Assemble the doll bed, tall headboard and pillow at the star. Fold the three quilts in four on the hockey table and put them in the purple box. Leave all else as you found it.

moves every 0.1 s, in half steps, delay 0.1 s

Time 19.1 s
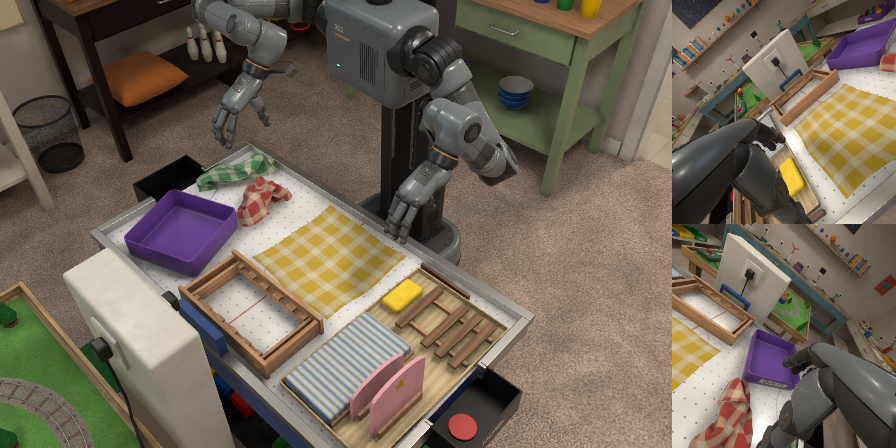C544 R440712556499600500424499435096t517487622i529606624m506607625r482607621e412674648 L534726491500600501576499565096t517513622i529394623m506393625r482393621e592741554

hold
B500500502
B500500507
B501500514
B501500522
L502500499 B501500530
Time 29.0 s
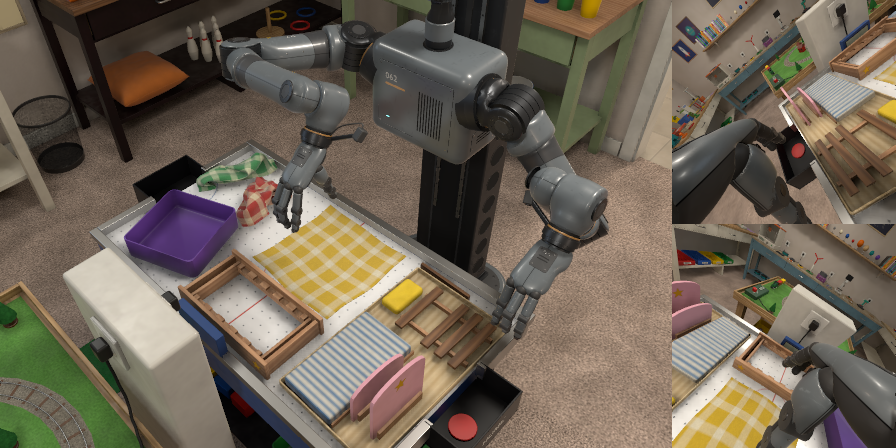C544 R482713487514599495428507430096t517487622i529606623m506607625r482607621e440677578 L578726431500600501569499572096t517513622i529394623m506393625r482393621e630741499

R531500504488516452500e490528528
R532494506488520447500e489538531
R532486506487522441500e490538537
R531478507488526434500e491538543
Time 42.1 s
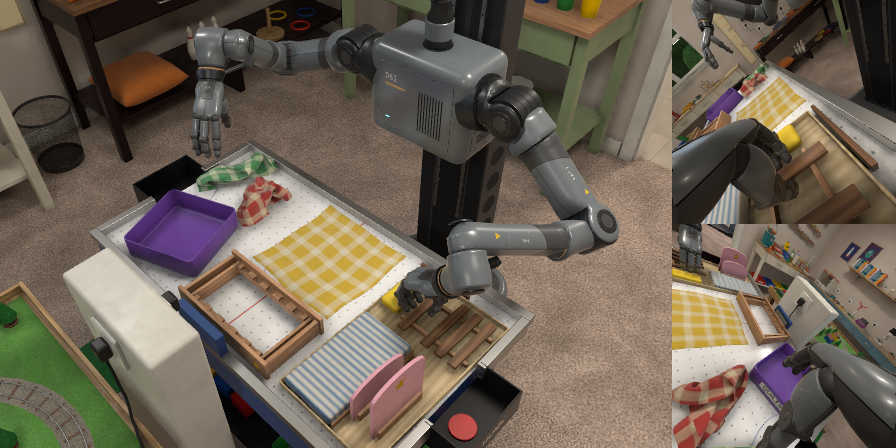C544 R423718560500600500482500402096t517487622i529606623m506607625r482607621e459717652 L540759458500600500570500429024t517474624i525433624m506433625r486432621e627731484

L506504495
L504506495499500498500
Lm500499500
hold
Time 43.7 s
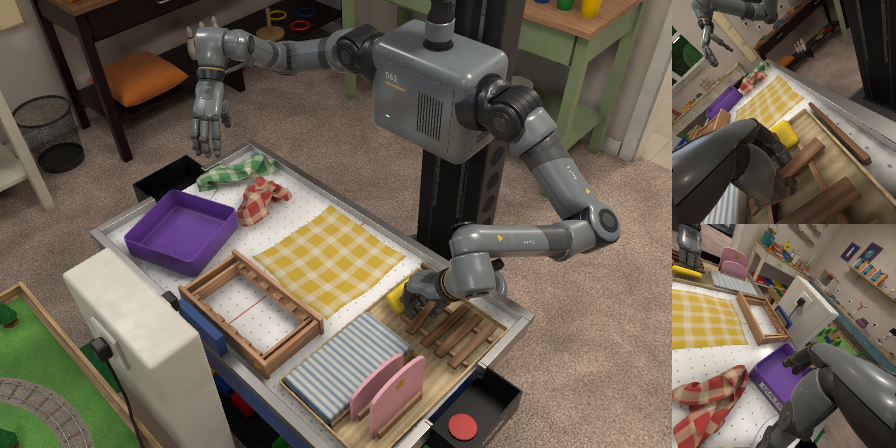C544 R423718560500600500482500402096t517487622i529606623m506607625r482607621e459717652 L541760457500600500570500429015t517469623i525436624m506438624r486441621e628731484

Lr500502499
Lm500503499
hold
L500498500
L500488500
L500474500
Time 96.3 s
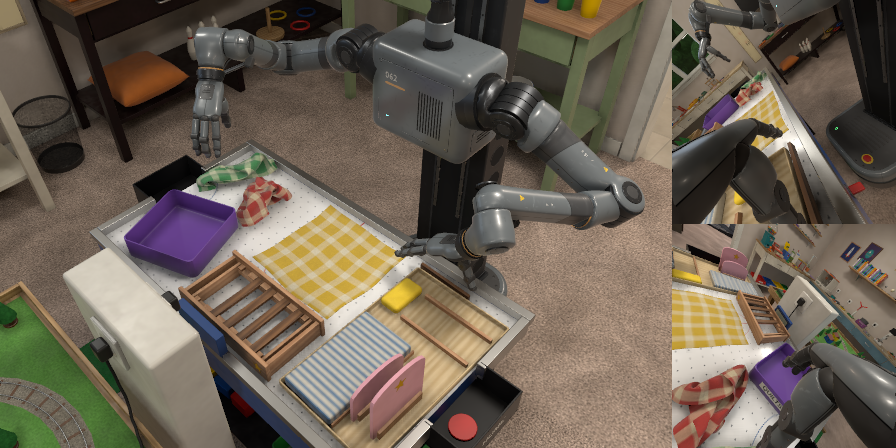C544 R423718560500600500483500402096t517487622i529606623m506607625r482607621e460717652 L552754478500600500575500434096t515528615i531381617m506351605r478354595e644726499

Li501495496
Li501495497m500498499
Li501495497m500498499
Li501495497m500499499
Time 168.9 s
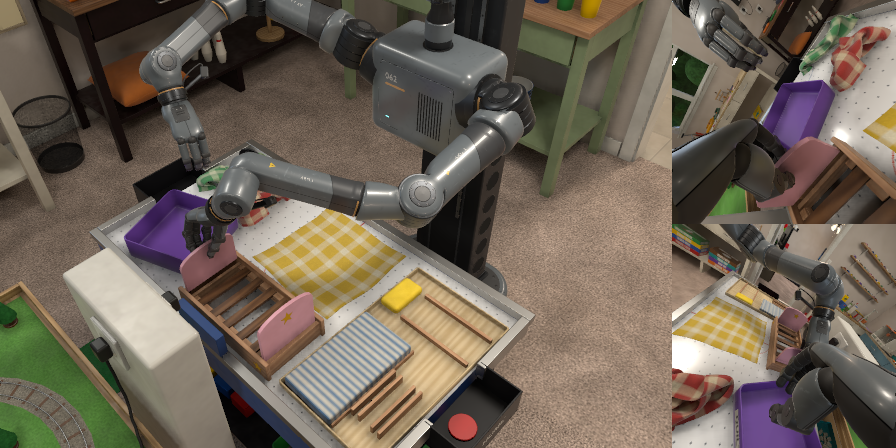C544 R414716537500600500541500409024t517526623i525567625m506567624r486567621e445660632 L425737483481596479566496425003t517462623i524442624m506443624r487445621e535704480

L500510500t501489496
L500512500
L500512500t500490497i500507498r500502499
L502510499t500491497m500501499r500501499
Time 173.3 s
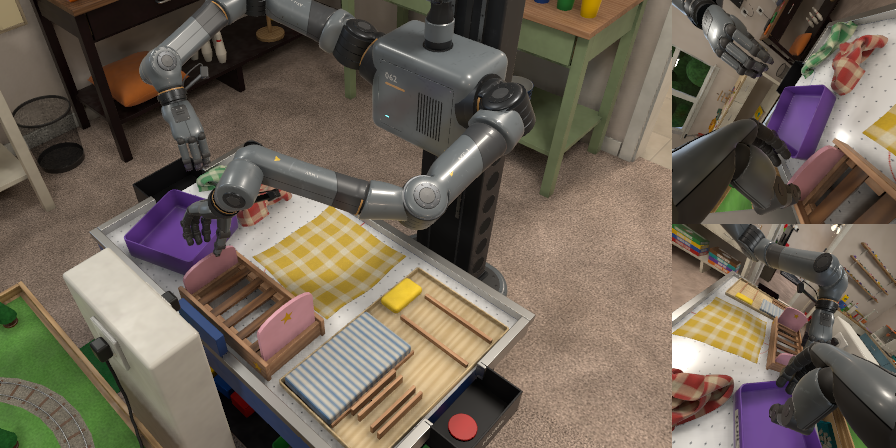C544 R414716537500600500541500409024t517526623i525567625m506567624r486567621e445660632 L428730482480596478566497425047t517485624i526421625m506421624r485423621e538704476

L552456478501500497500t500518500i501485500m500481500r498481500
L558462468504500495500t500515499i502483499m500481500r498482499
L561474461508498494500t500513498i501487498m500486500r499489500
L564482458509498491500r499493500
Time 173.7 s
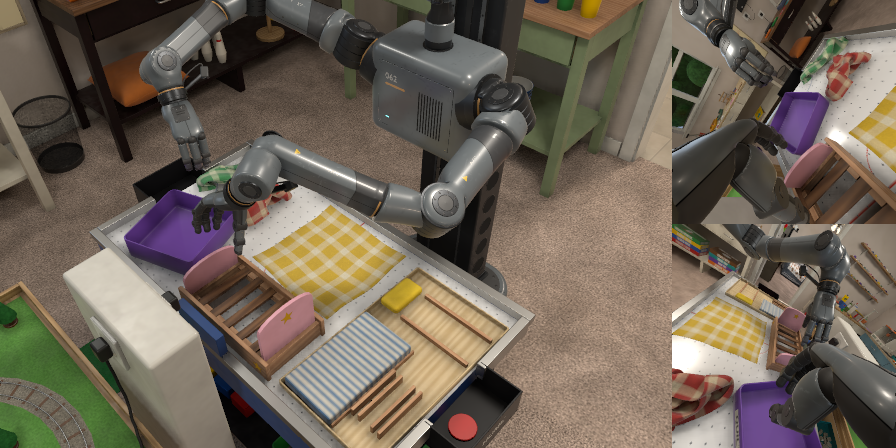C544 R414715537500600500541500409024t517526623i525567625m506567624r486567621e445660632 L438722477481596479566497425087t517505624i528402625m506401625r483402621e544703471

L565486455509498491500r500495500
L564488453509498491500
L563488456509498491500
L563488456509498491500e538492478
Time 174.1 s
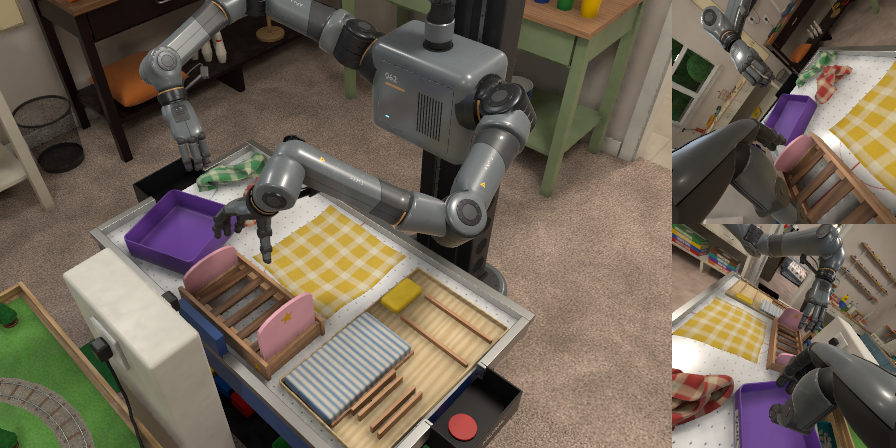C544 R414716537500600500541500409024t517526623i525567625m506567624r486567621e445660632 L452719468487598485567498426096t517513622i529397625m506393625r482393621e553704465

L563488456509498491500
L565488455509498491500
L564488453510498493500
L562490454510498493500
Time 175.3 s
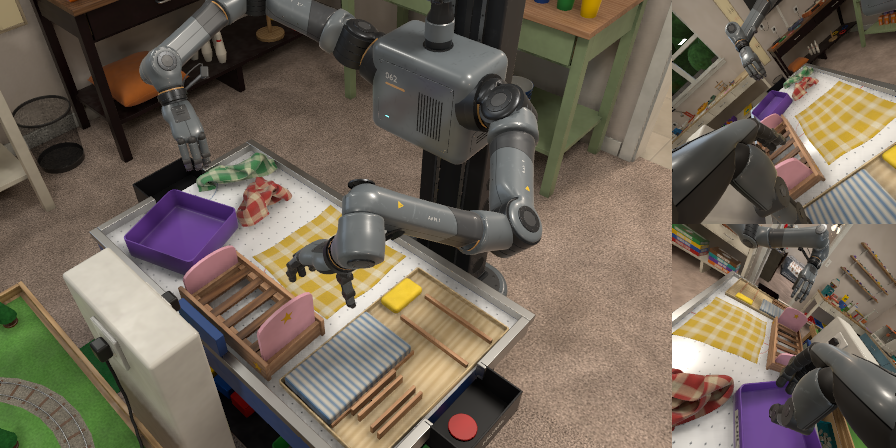C544 R414716537500600500541500409024t517526623i525567625m506567624r486567621e445660632 L491718438500600500570500428096t517513622i529397625m506393625r482393621e577704458

L538546451
L532558461
L522566473
L510572486e513520504
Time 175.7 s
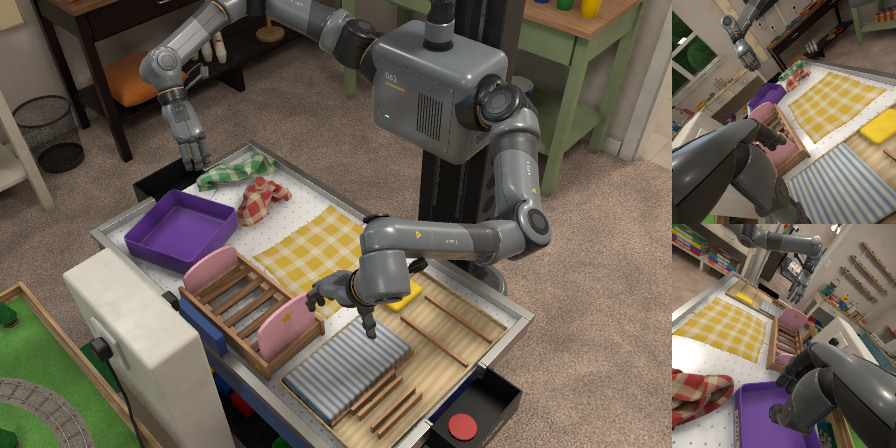C544 R414716537500600500541500409024t517526623i525567625m506567624r486567621e445660632 L500728428500600500570500428096t517513622i529397625m506393625r482393621e581706458

L503576496
L500566500
L499556503
L499540503
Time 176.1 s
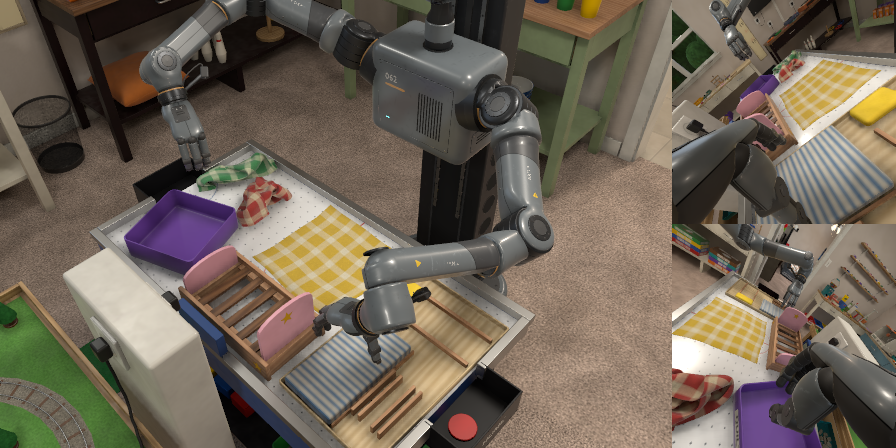C544 R414716537500600500541500409024t517526623i525567625m506567624r486567621e445660632 L501745426500600500570500428096t517513622i529397625m506393625r482393621e583712460

L499530503
L498514501
hold
hold
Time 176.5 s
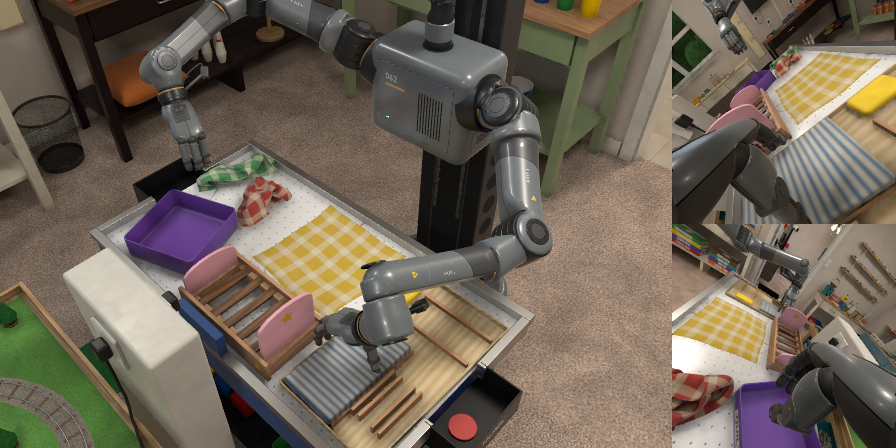C544 R414716537500600500541500409024t517526623i525567625m506567624r486567621e445660632 L501750426500600500570500428096t517513622i529397625m506393625r482393621e583714460

hold
Lt500503499i501493497m500498499
Lt500511495i501489495m500491495r500495497
Lt500518490i503478487m500487492r499487492
Lt500520487i503477484m500481486r498484489
Lm500487490r498485489
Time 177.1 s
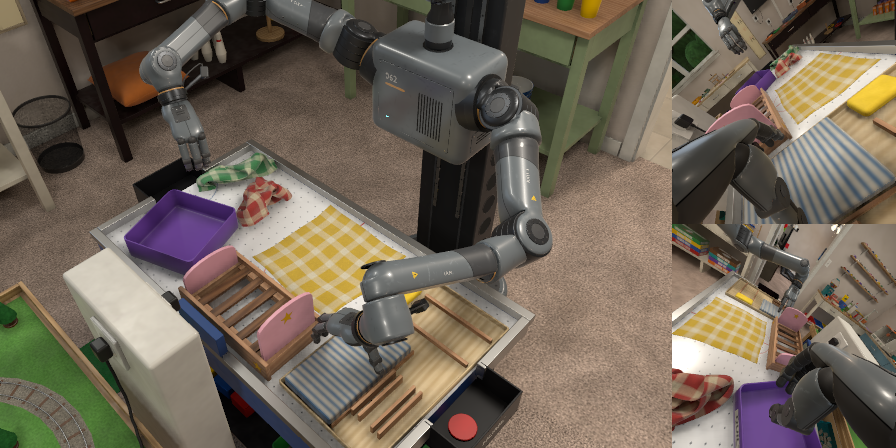C544 R414716537500600500541500409024t517526623i525567625m506567624r486567621e445660632 L501750426500600500570500428096t517529613i531379615m506380617r481382614e583714460

Lt500508493i501491492m500490492
Lm500494495r499492493
Li500498498
hold
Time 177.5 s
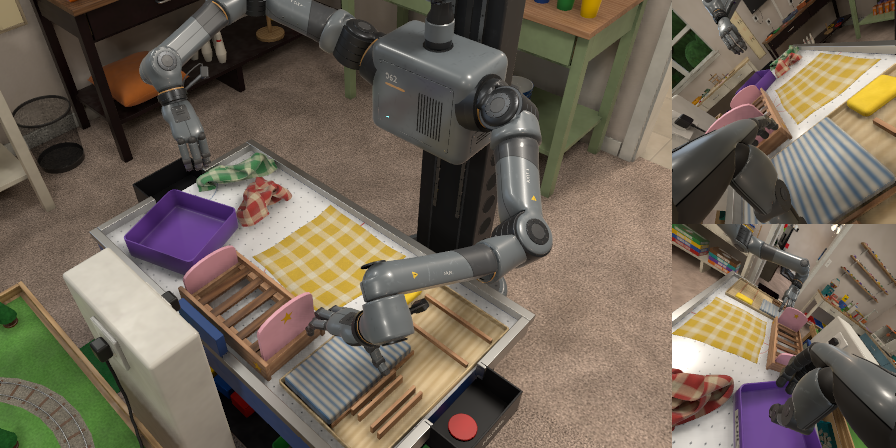C544 R414716537500600500541500409024t517526623i525567625m506567624r486567621e445660632 L501750426500600500570500428096t517537607i532370607m506370608r480371606e583714460

L504502503t500496503i499507505m500505504r501505504
L508504507i499506505r501505504
L515506515m500505504r501505504
L521508523503500501500i500499500m500501501r500502502
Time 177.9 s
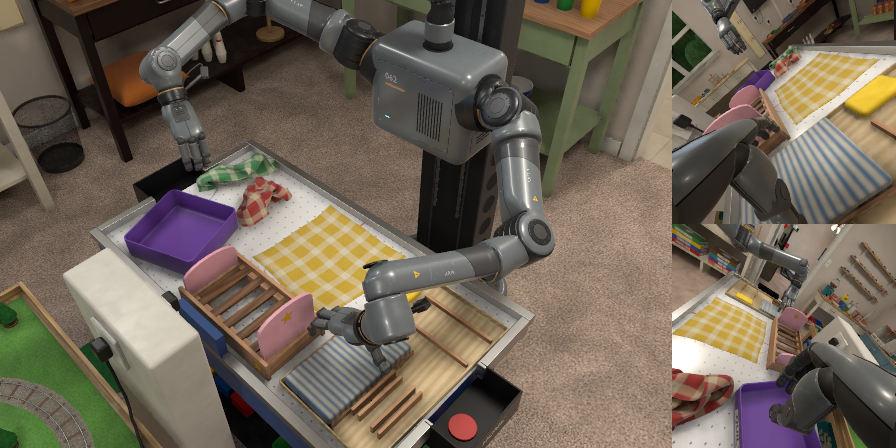C544 R414716537500600500541500409024t517526623i525567625m506567624r486567621e445660632 L502751427500600500570500428096t517534609i531375611m506373611r480374608e585714460

L525510527t500496502i500503502m500501501
L528512528501500502500t500499500i500501501m500501501
L525514527501500502500t500497502i500503502
L525516526t500500501i500499500m500501501
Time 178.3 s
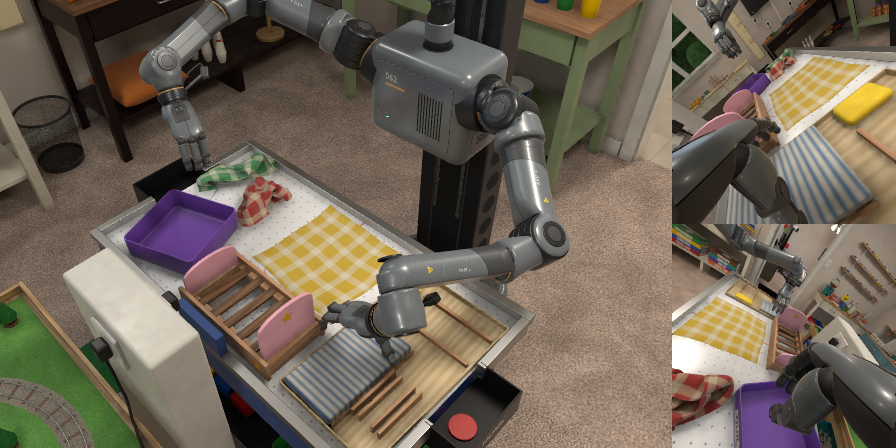C544 R414716537500600500541500409024t517526623i525567625m506567624r486567621e445660632 L507753433499600501570501428096t517531610i531377612m506375612r480375609e592717462

L519518519503500501500
L510520511i500499499
L502516504
L500510500
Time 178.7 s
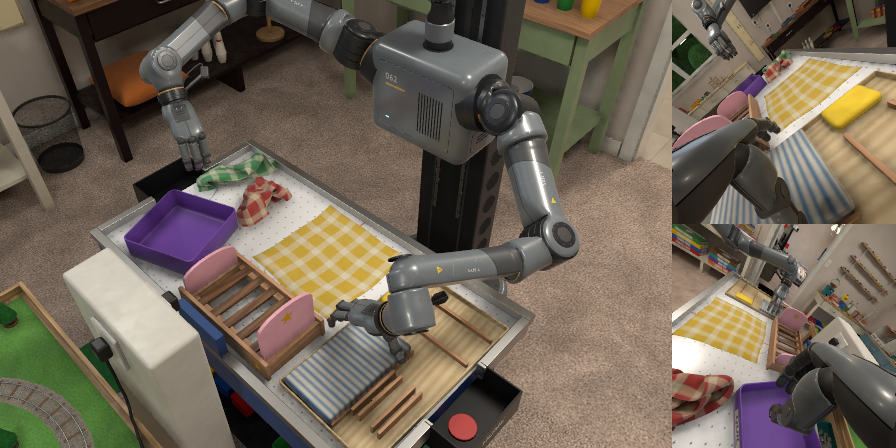C544 R414715537500600500541500409024t517526623i525567625m506567624r486567621e445660632 L510757436499600502570502429096t517531611i531376612m506376613r480376609e598720464

hold
hold
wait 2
L500502500
L500504500
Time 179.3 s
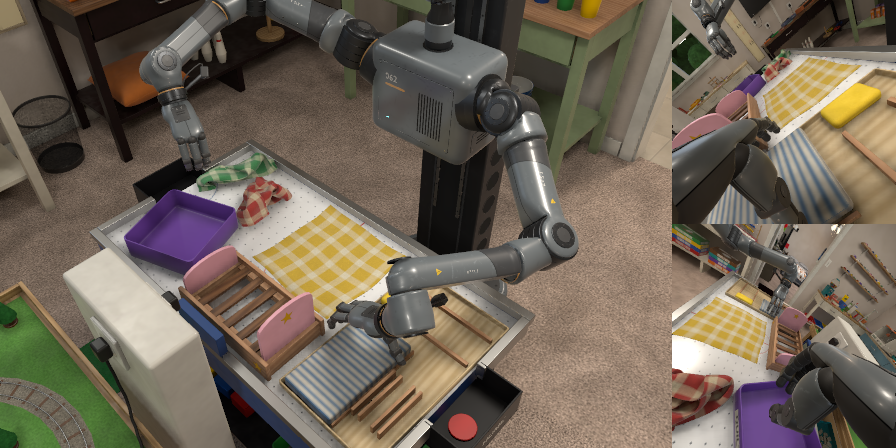C544 R414716537500600500541500409024t517526623i525567625m506567624r486567621e445660632 L510758436499600502570502428096t517531611i531376612m506376613r480376609e598720464

L500506500
L500508500
L501508502
L499508503498500501500
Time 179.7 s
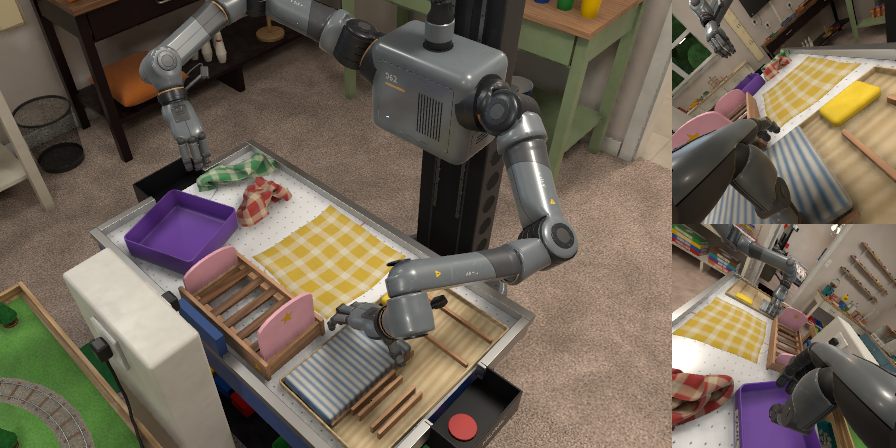C544 R414716537500600500541500409024t517526623i525567625m506567624r486567621e445660632 L510760436499600502570502429096t517531611i531376612m506376613r480376609e598721464

L498506501
L500504500
hold
hold
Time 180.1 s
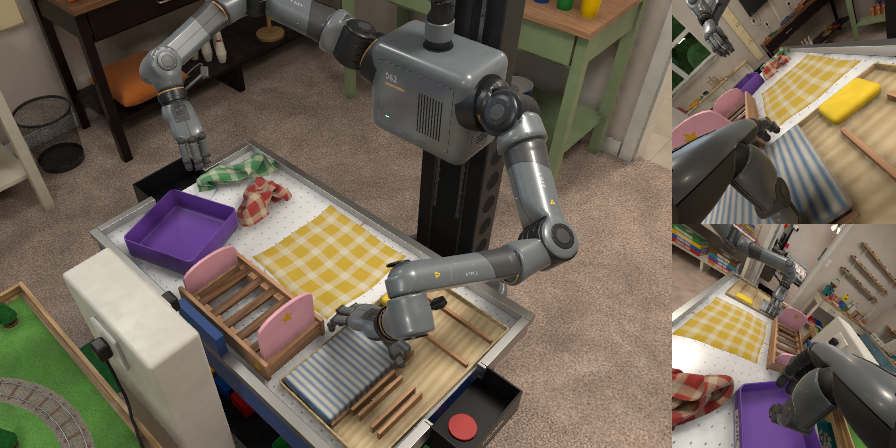C544 R414716537500600500541500409024t517526623i525567625m506567624r486567621e445660632 L510761437498600501570502428096t517531611i531376612m506376613r480376609e598721465

hold
L500502500t500497504i499505504m500505504r501505504
Lt500489507i499511508m500510508r501510508
L500504500t500494504i500502501m500501500r501506504
Lt500502499i500501500m500501500r500501501
Lt500498501i500503501m500501500r500502501
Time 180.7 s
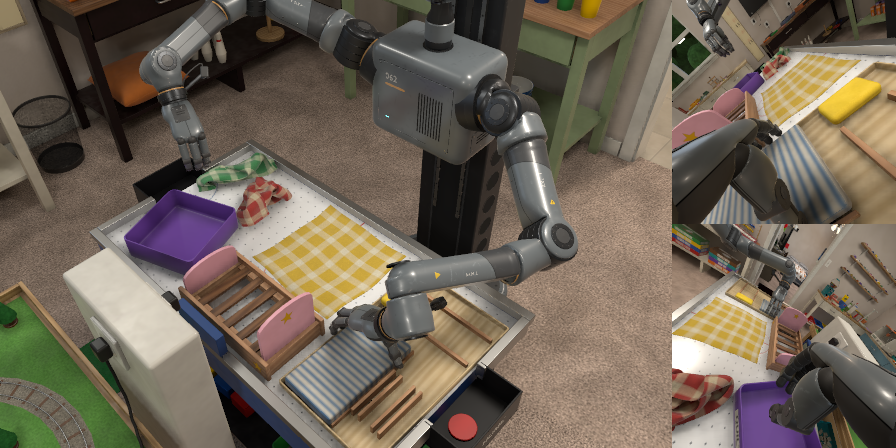C544 R414715537500600500541500409024t517526623i525567625m506567624r486567621e445660632 L510761437498600501570502428096t517526615i530381616m506381618r481382615e598722465

Li500505503m500503502r500502501
Lt500496502
Lt500495502i500505502m500503501r500502501
Lt500494503i500505502m500503501
Lt500493504i500506503r500502501
Lt500492504m500503501r500502501
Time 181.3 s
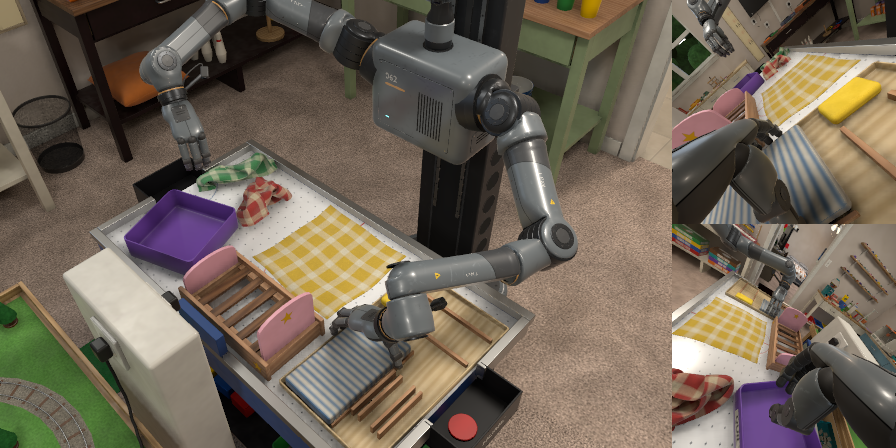C544 R414716537500600500541500409024t517526623i525567625m506567624r486567621e445660632 L510761437498600501570502428096t517525616i530383616m506382618r481382615e598722465

Lt500491504i500506503m500503501r500502501
Lt500490504i500506503m500503501r500502501
Li500506503m500503501r500503501
Lt500490504i500507503m500504501
Lt500489504i500508503m500504502r500503501
L501500502t500489504i500508503m500505502r500502501
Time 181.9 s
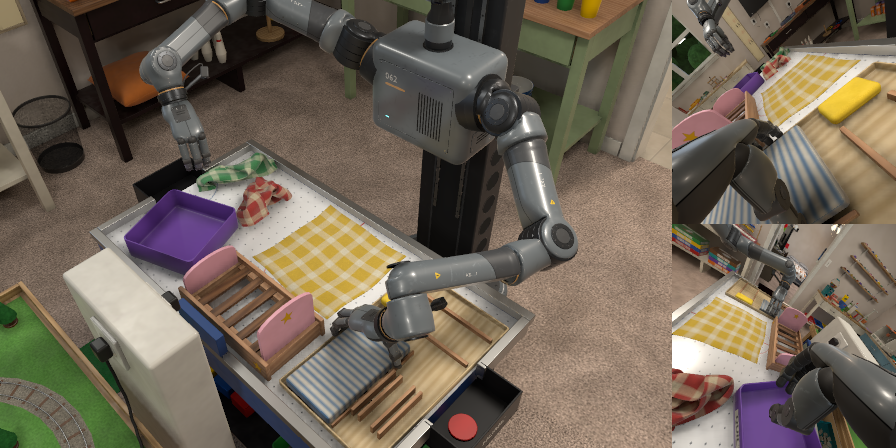C544 R414715537500600500541500409024t517526623i525567625m506567624r486567621e445660632 L510761436498600501570502429096t517522618i530385618m506384618r481384616e598722465

L504498503t500488504i500508503
L504494503t500487505i500509504m500505502r500502501
L504492503t500487505i500509504m500505502r500503501
L502490504t501486504i500509503m500505501r499503501
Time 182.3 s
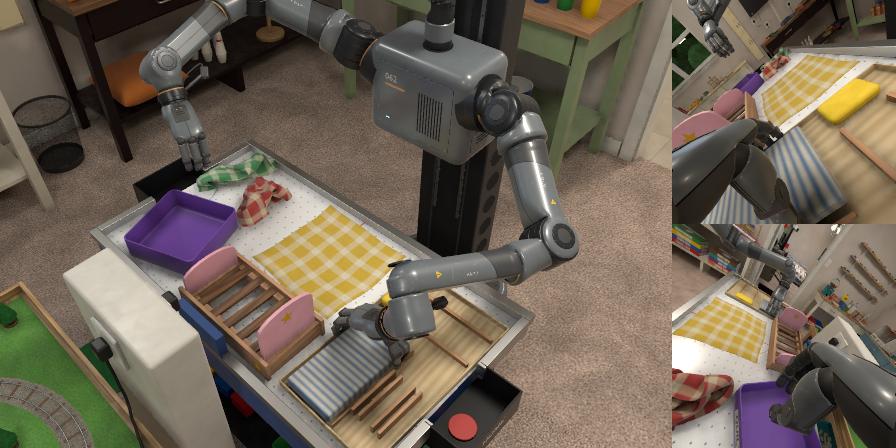C544 R414716537500600500541500409024t517526623i525567625m506567624r486567621e445660632 L511760437498600501570502429096t516519619i530387619m506386620r481386616e599721465

L503488505t501486504i500509503m500505501r499503501
L505488504t501486504i500509503r499502501
L505488504t501486503i500510504m500507503r499500500
L505490504t501493501i501507503m500505502r499500500
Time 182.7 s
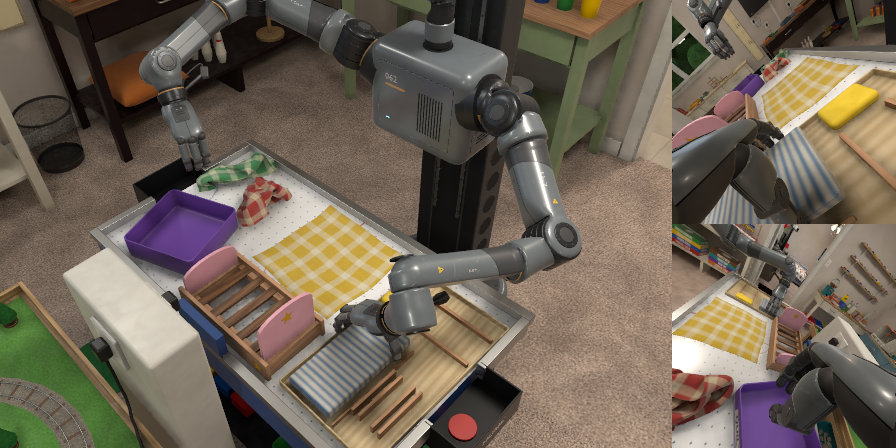C544 R414716537500600500541500409024t517526623i525567625m506567624r486567621e445660632 L512758438498600501570502428096t516515620i530389620m506388620r481388617e600721465

L504490503t500497500i501505502m500503502r500499500
L504492503t500500499i501502501m500501500r500498500
L501494502t500502499i501501501
L501496502t500504498i501500500m499500500
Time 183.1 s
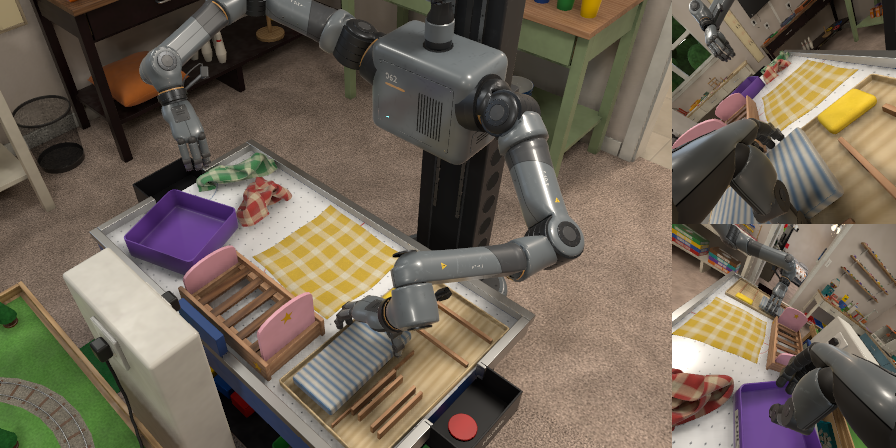C544 R414716537500600500541500409024t517526623i525567625m506567624r486567621e445660632 L512756438498600501570502428096t517514620i529390621m506390622r481387617e601720465

Li501501501r500501500
hold
Lt500502500i500498499m500497499
Li500501500m500499500r500499500
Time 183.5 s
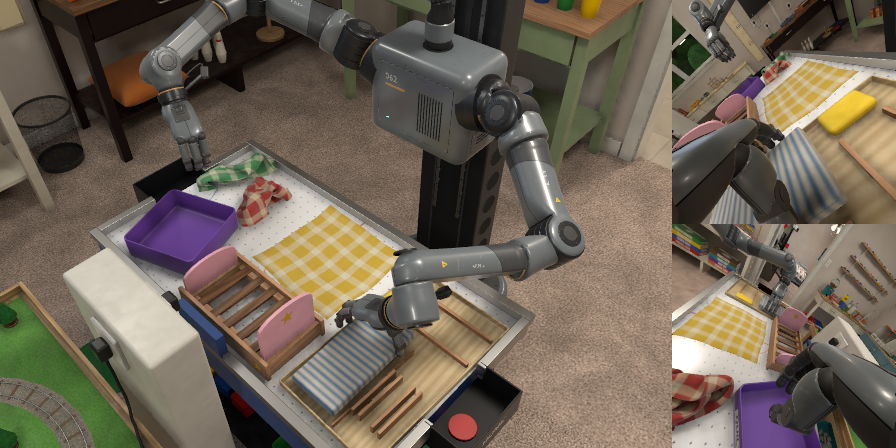C544 R414716537500600500541500409024t517526623i525567625m506567624r486567621e445660632 L512756439498600501570502428096t517518618i529390621m506390622r481387617e601720465

Li500501500
hold
Lt500499501m500501501r500501500
L504498503t500495502i500504502m500502501
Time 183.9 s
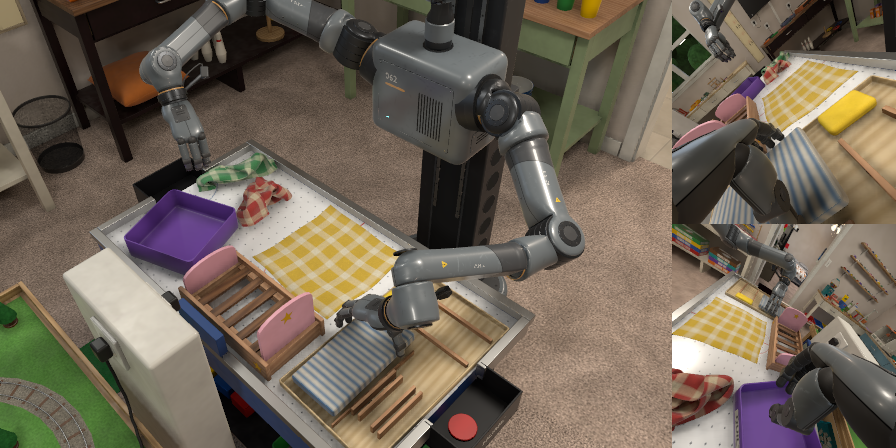C544 R414716537500600500541500409024t517526623i525567625m506567624r486567621e445660632 L512756439498600501570502428096t517520618i530389621m506388622r481386617e601720465

L505498504t500491503i500505502m500504501r500502501
L508496507i500504501m500502500r500500501
L510496511t500502499i500497498m500498499r500501501
L514496513t500505499
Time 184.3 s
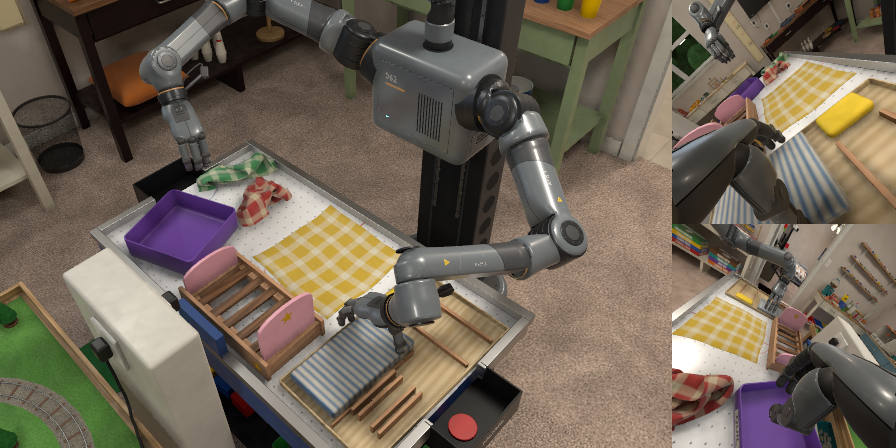C544 R414716537500600500541500409024t517526623i525567625m506567624r486567621e445660632 L514755440498600501570502429096t517512621i529394622m506391623r481387618e603720465

L509498509
Li500498500
hold
Lt500504497i500496497m500496497r500496497
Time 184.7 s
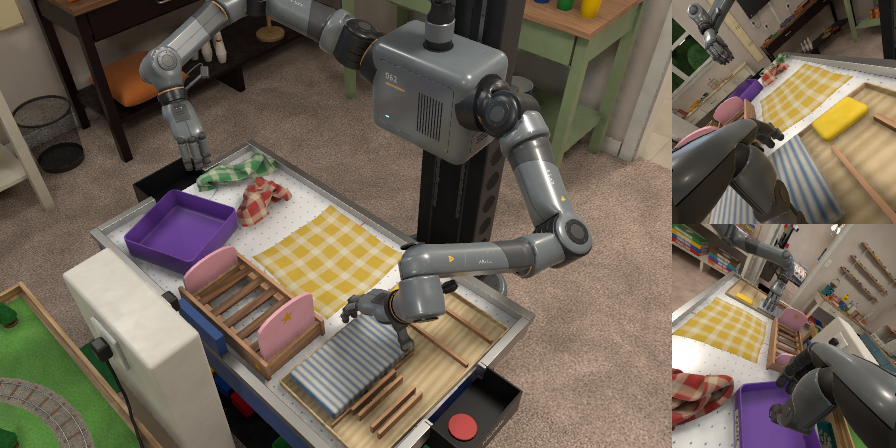C544 R414715537500600500541500409024t517526623i525567625m506567624r486567621e445660632 L515755441498600501570502429096t516518619i530389620m506388622r481388618e605720466

L497500499t500511495i501491494m500490494r499493495
L495500496t500512493i501488492m500489493r499488492
L492502493i501491494m500491494r499492494
L488504490r499495496
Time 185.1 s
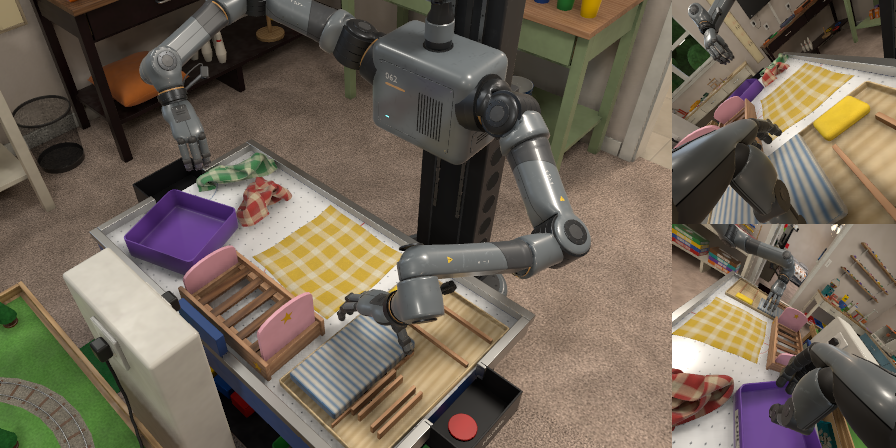C544 R414715537500600500541500409024t517526623i525567625m506567624r486567621e445660632 L514755441498600501570502429096t516529614i531379614m506378616r481379612e604720465

L488502490t501501498
L488502490
L489504492
L489506492
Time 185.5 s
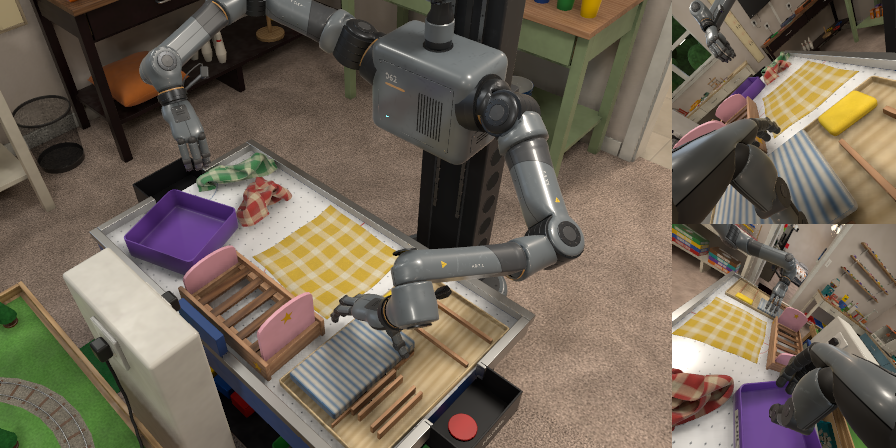C544 R414716537500600500541500409024t517526623i525567625m506567624r486567621e445660632 L512756439498600501570502428096t517531611i531377612m506375613r480376610e601720465

L491508491
L494510492
L495508496
L496504497
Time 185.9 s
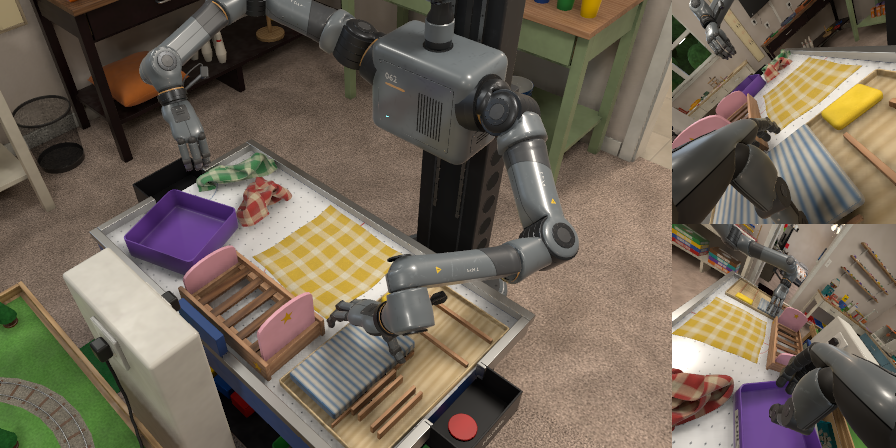C544 R414716537500600500541500409024t517526623i525567625m506567624r486567621e445660632 L510758437499600501570502428096t517531611i531377612m506375613r480376610e598721464

L499502498
hold
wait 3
L501502502
L501504502
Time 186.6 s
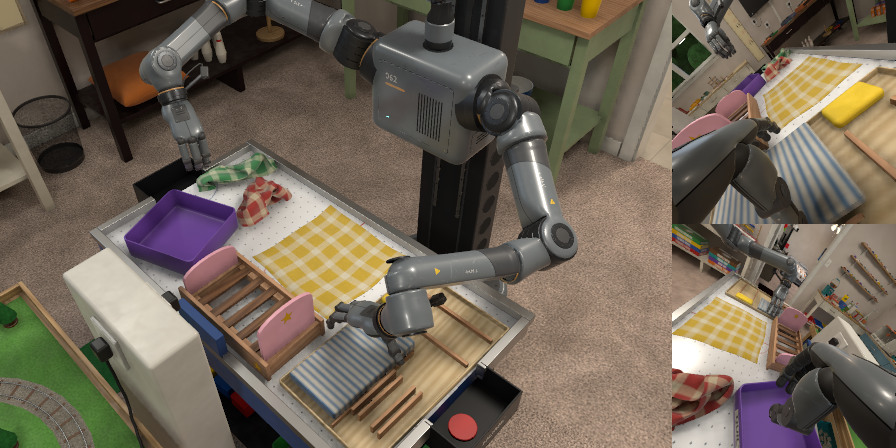C544 R414716537500600500541500409024t517526623i525567625m506567624r486567621e445660632 L510758437498600501570502428096t517531611i531377612m506375613r480376610e598721464

L500506500
L500506500
L500508500499500498500
L500508500
